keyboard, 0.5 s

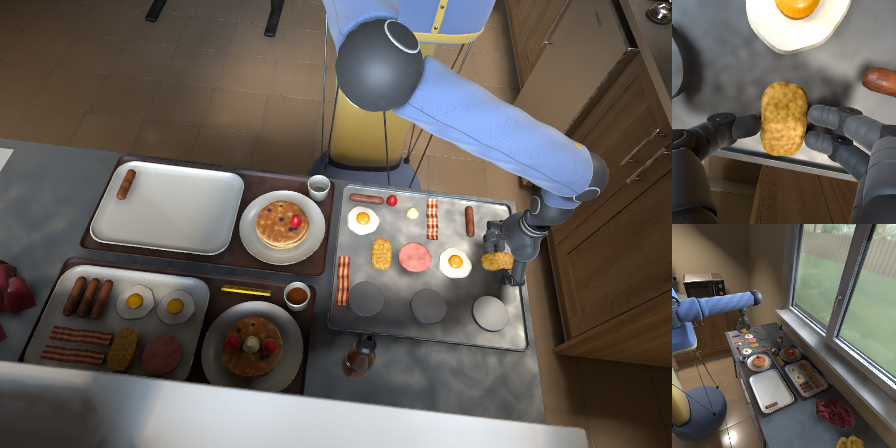R 471 929 455, 0 100 1, -9 -1 100, 46, tips 0 -35 160, 15 34 162, -15 33 162. Base. Camera 938, 6 86 51, 100 -7 0

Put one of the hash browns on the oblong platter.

> f1 x11 thumb 0 6 -3 index 0 -2 -1 middle 0 -2 -1
